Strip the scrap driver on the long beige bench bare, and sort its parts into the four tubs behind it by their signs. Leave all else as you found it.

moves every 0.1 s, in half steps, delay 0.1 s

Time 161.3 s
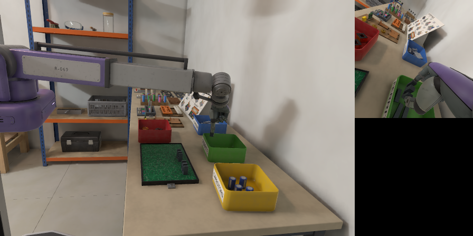C517 R548582482499600500531500595015t515523622i515573623m507533570r492528565l483531556e520531455

R550568505499522498500
R525566503499514498500
R507548501
R498526501
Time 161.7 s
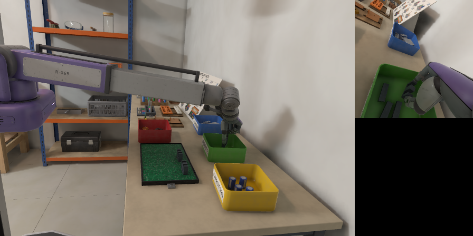C517 R558593483499600500543500590015t515523622i515573623m507533570r492528565l483531556e525540456

hold
R497500499
hold
hold
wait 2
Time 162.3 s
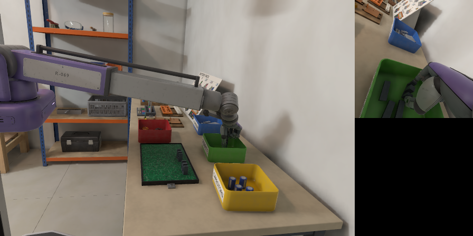C517 R558597483500600500543500590015t515523622i515573623m507533570r492528565l483531556e524543456

R497498499
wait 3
R497498499t502521494i502477495r500500499
Rt500499500i500499500r500500499l501500500
R497500499i500501500r499500500l500500499
Ri501501500r499500500l500500501
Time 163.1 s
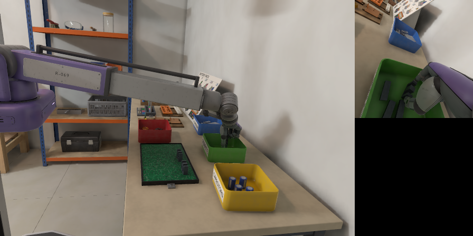C517 R558597483500600500543500590018t515520622i515573623m507533570r492528565l483531556e524544456

R499496498t500501500i501501500r500500499l500500501
R499488498t500500499r501500500
R497472499t500496499i500504500m500500501
R492454497500498500500t500492500i500508500m500501508r500501506l500499505
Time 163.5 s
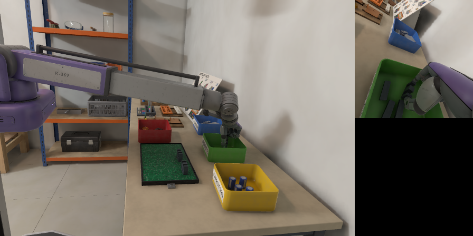C517 R558596483500600500543500590019t515520622i516576623m507533570r492528565l483531556e524543456

R472442484500490500500t500492500i500509500m500502509l500500509
R448438467500480500500t500496501i500504500m500502509l500500506
R425454455500472500500t500499500i499500500m499502508r499502506l500502508
R413470447500470500500m499502507
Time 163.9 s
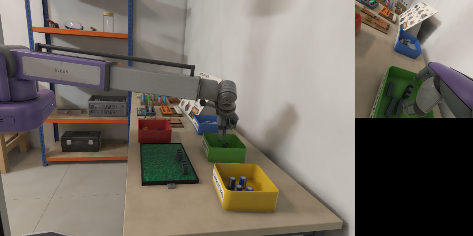C517 R550585478500600500534500594032t515512622i516584623m507534580r492529572l483530563e520534453

R407486443500468500500t500501500r499502504l500501505
R407494441501468502500i500499500r500501502
R405500442501466502500m500500502l500501502
R405504442501468502500r500500501l500501502
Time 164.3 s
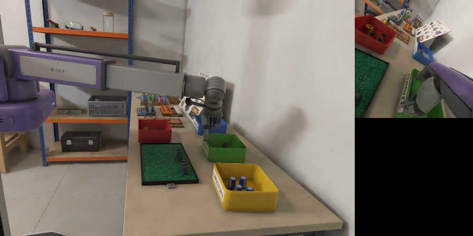C517 R531582466501600500512500599031t515513622i515582623m506536586r491532577l482531569e508530442

R405512442499468503500m500500501l500501502
R411524446499468503500
R433544458499474503500
R456556473499482503500
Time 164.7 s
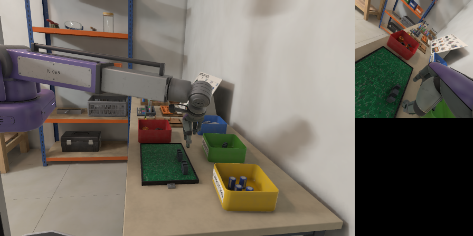C517 R513586455500600500489500599030t515513622i515582623m506536587r491532579l482532570e496533433

R477550486
R491534495500496500500
R497516499
R500504500
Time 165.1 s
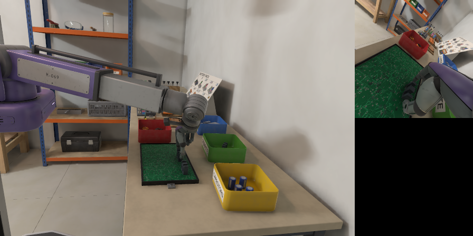C517 R509595452500600500483500599030t515513622i515582623m506536587r491532579l482532570e492541430

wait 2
Rt500501500i500499500
Rt500504500i500496500
Ri500496500
Ri500496500
Rt500502500i500496500
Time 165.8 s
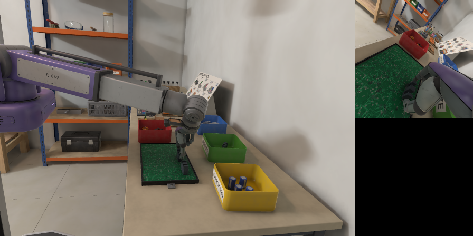C517 R509595453500600500483500599026t515516622i515579623m506536587r491532579l482532570e493542430

Ri500495500
Rt500502500i500495500
Rt500502500i500499500
Rt500503500
Rt500505500
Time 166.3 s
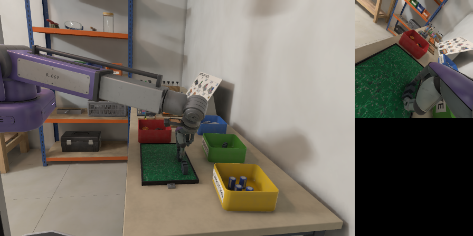C517 R509595453500600500483500599021t515519622i515575623m506536587r491532579l482532570e493542430

hold
Rt500507498i500491499
Rt502521493i503475495m500499497r500499496l501499498
Rt503534486i505461488m500498496l501499496
Rt504538483i506458485m500498496r500499496l502499496
R497494499t504538483m501498496r500499496l502500496
R497492499m501498496r500499496l502500496
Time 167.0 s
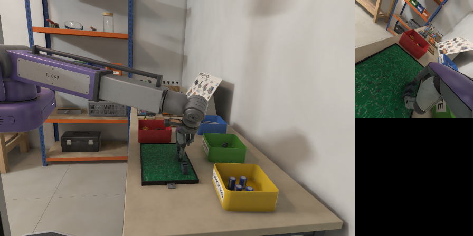C517 R509596453500600500483500599016t516522622i517573623m506534583r491531575l483531566e493542430

R497488499m500499496r500499496l501499496
R498482501m500499496r500499496l500499496
R498470501500502500500m500499496r500499496l500499496
R503462503500504500500m500499496r500499496
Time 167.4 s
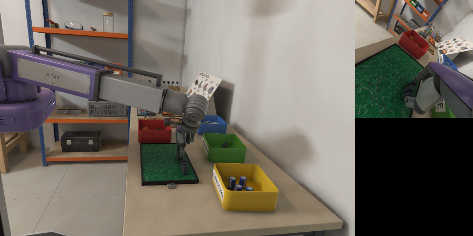C517 R509594453500600500483500599015t516523622i516573623m507533579r492530571l484530561e493541430

R521450515500512500500m500499496r500499496l500501498
R543440530500520500500m500499496r500500496
R562448546500528500500
R577462557500532500500m500500497r500500496l500500499
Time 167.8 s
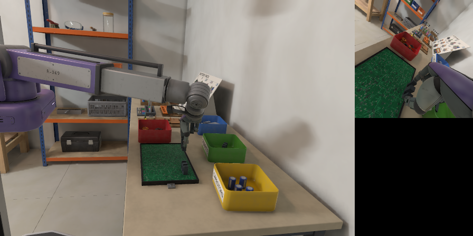C517 R515583457500600500494500600014t515523622i516573623m507531573r492529567l483531557e497530435

R584476563500532500500
R586486562499534498500
R587496564501534497500m500501499
R584506563501534497500
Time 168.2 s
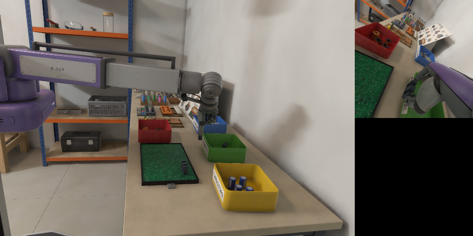C517 R531578469499600499515501599014t515523622i516573623m507532571r492528565l483531556e506527443

R580526558501532497500
R571548551501530497500
R543566532501522497500
R519574514499514498500
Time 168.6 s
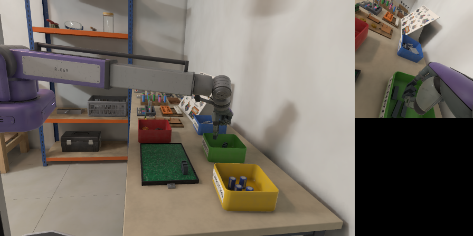C517 R548584481499600500538500593015t515523622i516573623m507532570r492528564l483531556e516532454

R503558503499508498500
R498538501
R497516499
hold
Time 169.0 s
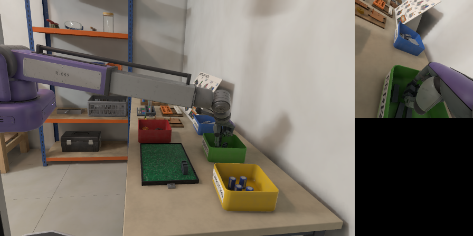C517 R551596483500600500544500590015t515523622i516573623m507532570r492528564l483531556e517542457

hold
hold
R497500499t503520494i502478495r500500499
Rt499500500i500501500r500501500
R498500501t500499500r499500500
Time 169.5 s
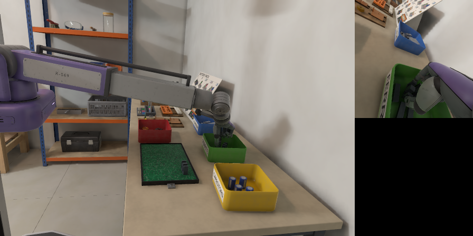C517 R551597483500600500544500590015t515522622i516573623m507532570r492528564l483531556e517543457

Rr500500499
R499496498i501500500r500500499
R499488498t500500499i500501500
R497472499t500496499i500504500m500500501r500500501l500500501
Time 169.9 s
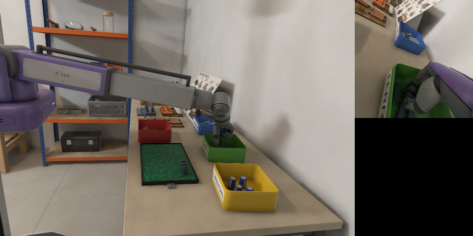C517 R551597483500600500544500590019t515520622i516575623m507532570r492529565l483531556e517544457

R494456496500498500500t500490500i499509500m500501508r500500505l500501505
R480444473500490500500t500492501m500501511r500502509l500499508
R464440450500482500500i499504500m500502511l500501507
R449452428500476500500t500499500i499499500m499503508r499502506l500500506
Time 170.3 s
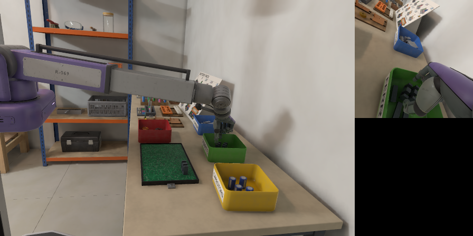C517 R550589481500600500541500591030t515513622i516583623m507533577r492529570l483531560e516537455

R440468417501474502500t500501500m499503506r499501505l500502507
R438484411501472502500i500498500m500501503r500501503l500501502
R438492411501472502500t500501500i500499500m500501502r500500502l500501502
R436496412501472502500l500501502
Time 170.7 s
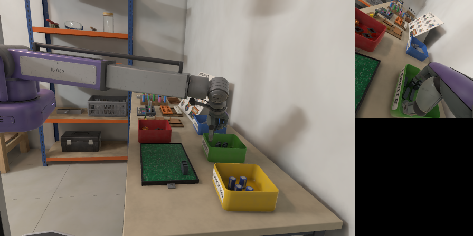C517 R538582465500600500524500597032t515512622i515582623m506536586r491531577l483532568e510530440

R436498412500472500500l500500503
R438500411498472501500
R437502409499472503500
R438508411499472503500
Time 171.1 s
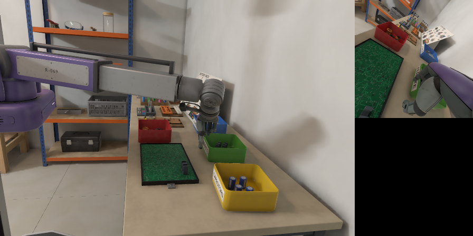C517 R523582444501600500502500600031t515513622i515582623m506536586r491531579l482532570e501530420

R441520418498474501500
R459546443498480501500
R477564471501486502500
R491556489
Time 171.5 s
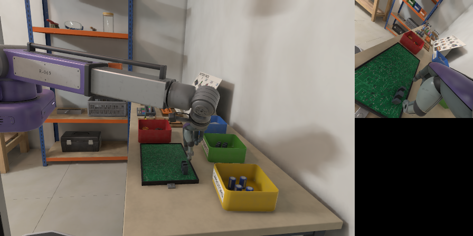C517 R514587431501600500486500599031t515513622i515582623m506536586r491531579l482532570e497534411

R497538497
hold
R498504501
hold
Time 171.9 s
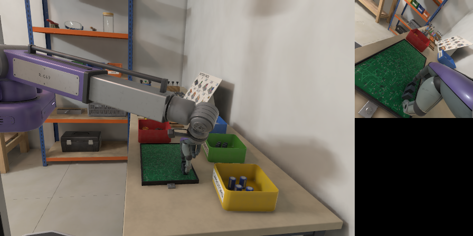C517 R513596429500600501483499599031t515513622i515582623m506536586r491531579l482532570e497542410

hold
Rt500501500i500499500
Rt500504500i500495500
hold
Ri500496500
Rt500502500i500496500
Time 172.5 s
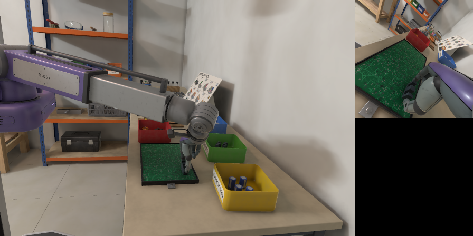C517 R513596429500600500484500599026t515516622i515578623m506536586r491531579l482532570e497542410

Ri500495500
Rt500502500i500495500
Rt500502500i500499500
Rt500503500
Rt500505500
hold
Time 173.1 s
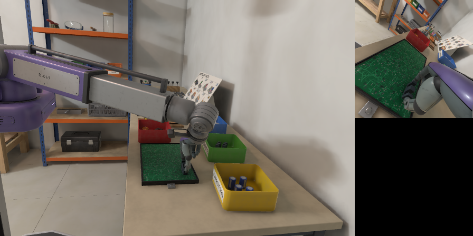C517 R513596429500600500484500599021t515520622i515575623m506536587r491531579l482532570e497542410

Rt500507498i500490499r500500499
Rt502521494i503474495m500499497r500499497l500500498
Rt503535486i505461487m500498496r500499496l501499496
Rt504538483i506458484m500498496r500499496
R499494498t504539483i506458484m500498496r500499496l502500496
R497490499m500498496r500499496l501500496
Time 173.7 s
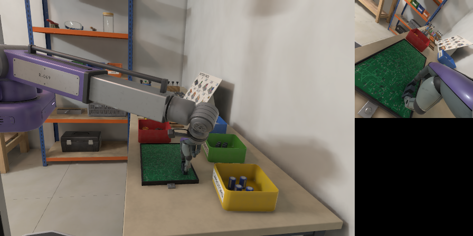C517 R513596429500600501484499599016t516522622i517572623m506535583r491530575l483531566e497542410

R497488499m500499496r500499496l501500496
R499482498m501499496r500499496l501499496
R500472500t505539482m501499496r500499496l500500496
R504468505498502501500m500499496r500499496l500500497
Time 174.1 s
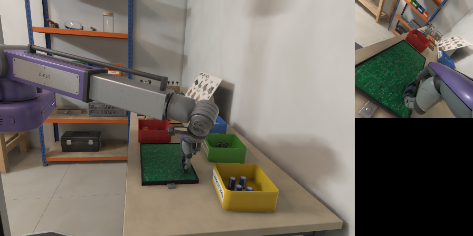C517 R513593429500600500484500599016t515522622i514572623m507533578r492529571l484531560e497541410

R518450518498510501500m500499496r500499496l500500498
R535438533500516500500t504539482m500499496r500500496l500500498
R555446549500522500500
R568462561499524498500m500500497r500500497
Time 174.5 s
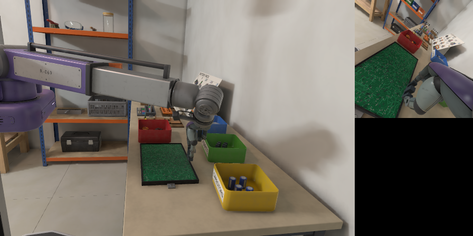C517 R518583434499600500492500600015t516522622i514572623m507532573r492528566l483531557e500532413

R576476568501526497500
R578484569502528499500
R579492571502528499500
R577498572501528497500
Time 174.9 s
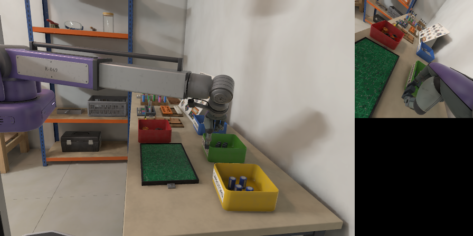C517 R535578448499600500511500599015t516522622i514572623m507532571r492528565l483531556e510527424

R577502572499528498500
R578508569499528498500
R572528564501526497500
R562550557501526497500
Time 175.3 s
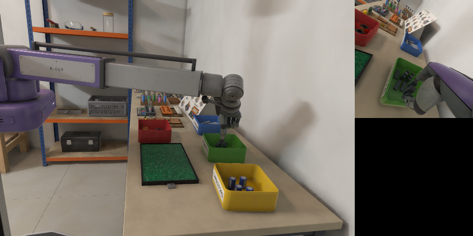C517 R552580464499600499531501595015t516522622i514572623m507532571r492528565l483531556e521528437

R542566539501520497500
R522570521501514497500
R507556506499508498500t503539482m500501499r500501498
R500536500
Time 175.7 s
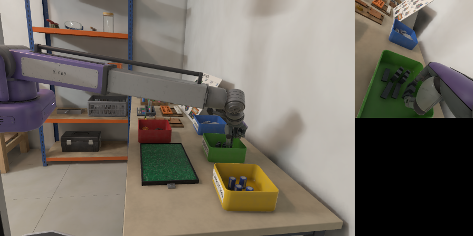C517 R560595471499600500543501590015t516522622i514572623m507532570r492528565l483531556e526541446

R497516499
hold
hold
hold
R498500501t501521494i503478495r500500499
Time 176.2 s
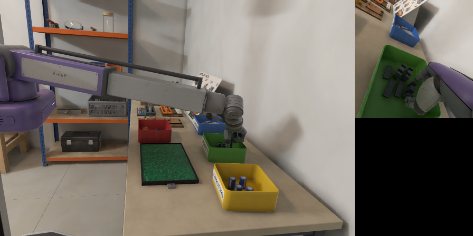C517 R560597471500600499543501590015t515522622i514572623m507533570r492528564l483531556e526543446

R498500501502500499500t501500500i499500500r500500501
R499500498t500499500i500501500r499500500
R499500498r500500499
R497498499i501500500r500500499
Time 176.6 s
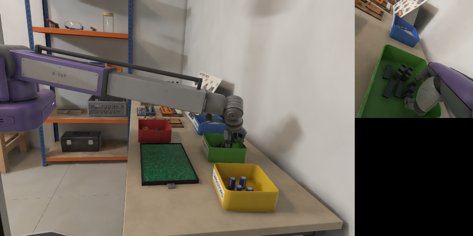C517 R560597471500600500544500590019t515519622i514574623m507533570r492528565l483531556e526544446

R498492501t500500499i500501500
R497482499t500496499i500504500m500500501r500500501
R497470499t500491500i500509500m500502505r500501505l500500502
R499448498t500493500i500507500m499501510r500501506l499500509
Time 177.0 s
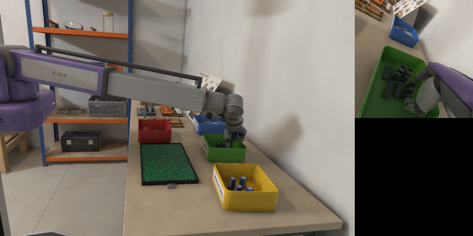C517 R560595471500600500543500590022t515517621i515577623m507533570r492528566l483531556e526543446

R498424501t500497500i500503500m499502509l500499509
R489410500t500501500i500499500m499502510r499502508l500501509
R478406498m500502507r499501503l500502507
R457412496m500501505r500501503l500502504
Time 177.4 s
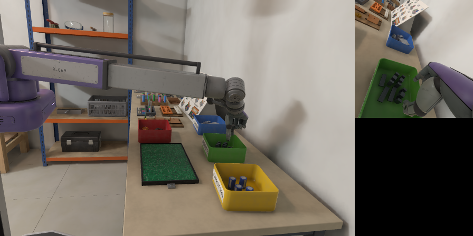C517 R558580471500600500544500590030t515513622i515582623m506535582r492530575l483531566e525530446

R439424495t500501500m500501503r500501502l500501502
R424442494l500501502
R422458495
R435474494l500500502
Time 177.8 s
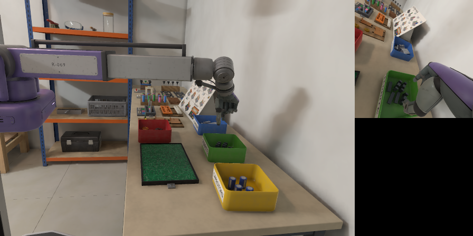C517 R545565470501600500544500590030t515514622i515581623m506536586r491531578l482532569e513517445

R455484495
R475492497
hold
hold
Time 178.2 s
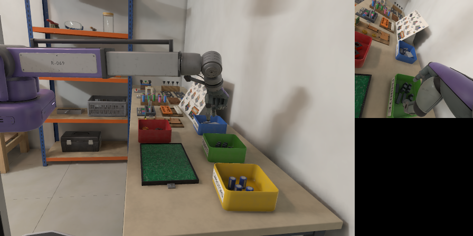C517 R537562469500600500544500590029t515514622i515581623m506536586r491531578l482532571e503514445

hold
hold
hold
hold
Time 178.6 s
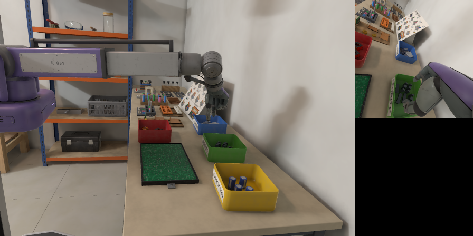C517 R537562469500600500543500590029t515514622i515581623m506536586r491531578l482532571e503514445

hold
hold
hold
hold
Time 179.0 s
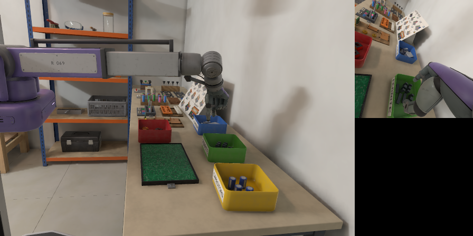C517 R537562469500600500543500590029t515514622i515581623m506536586r491531578l482532571e503514445

done
